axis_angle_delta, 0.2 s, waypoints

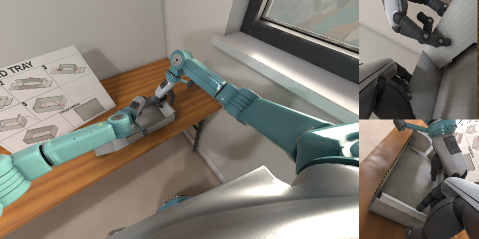R 568 -127 52, -1 -14 -99, 7 99 -14, 17, tips 15 29 123, 15 77 125, 6 44 70. L 610 1 33, 54 -1 -84, -68 59 -44, 54, tips 3 -1 123, 12 -95 125, 6 -43 74. Base. Camera 150 -26 527, 53 -21 -82, -37 -93 0

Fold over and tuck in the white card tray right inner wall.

right position: 0.2 0.1 -0.3; rotation: -0.04 0.08 1.00 8.0; gripper: 1.2; thumb: 0.0 0.2 0.0; index: 0.1 -0.5 0.0; middle: 0.0 0.0 0.1
left position: 0.0 0.0 -1.6; rotation: -0.93 0.02 -0.37 0.9; gripper: 5.2; thumb: 1.3 0.0 0.1; index: 0.2 0.5 0.1; middle: 0.0 0.0 -0.1
base: 0.0 0.0 0.0
